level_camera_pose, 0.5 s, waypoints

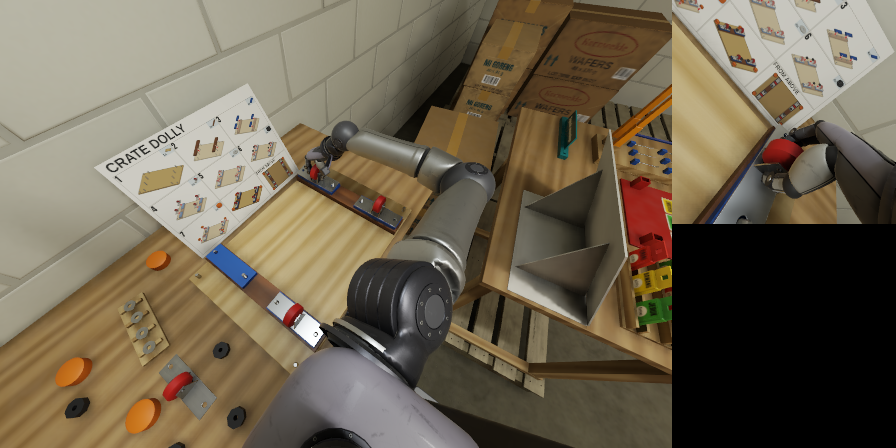R -63 526 527, 0 100 0, -80 0 60, 23, tips 13 19 104, 21 54 105, 6 55 105, -8 36 47. Base. Head -54 57. Camera 594, 0 84 54, 100 0 0
R484632382500600500420500560023t500500500i500500500m500500500r500500500 B500500500 E500500

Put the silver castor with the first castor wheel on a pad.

R485632382501600500420501560008t502514497i498495499m499495498 E501500
